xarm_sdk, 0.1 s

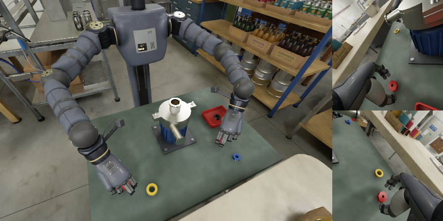R 704 -321 43, 0 0 -100, 92 39 0, 46, tips 15 16 124, 24 77 125, 6 77 125, -9 40 66, -21 39 60. L 704 99 43, 0 0 -100, -62 78 0, 49, tips 15 -14 124, 23 -78 125, 6 -78 125, -10 -40 66, -21 -39 60. Camera 939 -285 591, -63 32 -71, 44 90 1
right.set_servo_cartesian([703.5, -321.5, 42.9, 179.7, 0.1, 112.7])
right.set_gripper_position(408)
right.move_thumb(14.7, 15.8, 124.3)
right.move_index(24.0, 77.2, 124.9)
right.move_middle(6.1, 76.6, 125.2)
right.move_ring(-9.5, 40.2, 65.9)
right.move_little(-21.2, 38.8, 59.5)
left.set_servo_cartesian([703.6, 99.2, 42.9, 180.0, 0.0, -141.7])
left.set_gripper_position(438)
left.move_thumb(15.1, -13.8, 124.5)
left.move_index(23.4, -78.4, 125.5)
left.move_middle(6.4, -78.0, 125.1)
left.move_ring(-9.8, -40.1, 65.7)
left.move_little(-21.1, -38.9, 59.5)

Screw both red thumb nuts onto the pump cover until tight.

right.set_servo_cartesian([703.7, -321.5, 25.7, 179.7, 0.1, 112.2])
right.set_gripper_position(339)
right.move_thumb(14.7, 19.8, 124.3)
right.move_index(24.0, 73.3, 124.9)
right.move_middle(6.1, 71.6, 125.2)
right.move_ring(-9.5, 40.3, 65.7)
right.move_little(-20.7, 38.9, 58.9)
left.set_servo_cartesian([703.9, 99.1, 26.7, 180.0, 0.0, -142.4])
left.set_gripper_position(365)
left.move_thumb(15.1, -17.8, 124.5)
left.move_index(23.4, -73.4, 125.5)
left.move_middle(6.4, -73.0, 125.1)
left.move_ring(-9.9, -40.6, 65.2)
left.move_little(-21.3, -39.4, 59.4)
